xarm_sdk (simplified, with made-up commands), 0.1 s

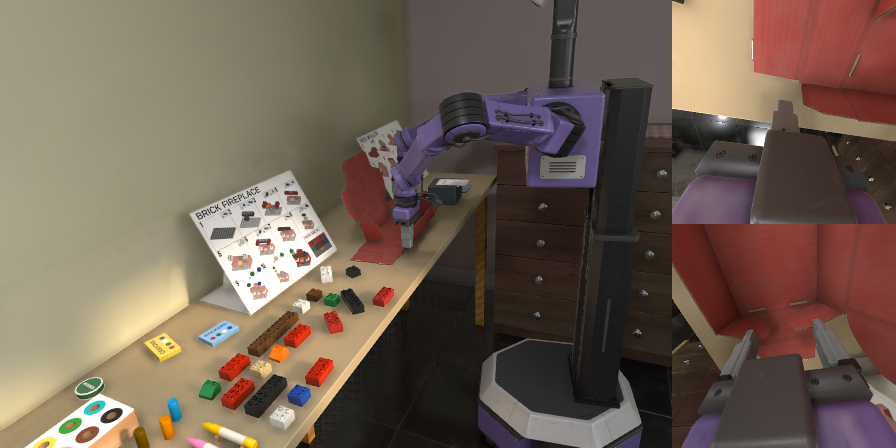R 517 -115 84, 3 0 -100, 99 -10 3, 79. L 450 226 55, 2 -1 -100, -16 -99 1, 0. Base. Camera 167 1484 624, 35 -87 -36, -94 -33 -10
right.set_servo_cartesian([517.5, -114.8, 84.4, 178.4, -0.3, 84.1])
right.set_gripper_position(715)
left.set_servo_cartesian([450.0, 226.0, 54.8, 179.6, -1.5, -9.5])
left.set_gripper_position(0)
base.move(0.0, 0.0, 0.0)

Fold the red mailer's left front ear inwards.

right.set_servo_cartesian([518.2, -115.9, 70.4, 180.2, -0.1, 84.2])
right.set_gripper_position(724)
left.set_servo_cartesian([437.8, 195.9, 50.3, 180.1, -0.3, -7.4])
left.set_gripper_position(1)
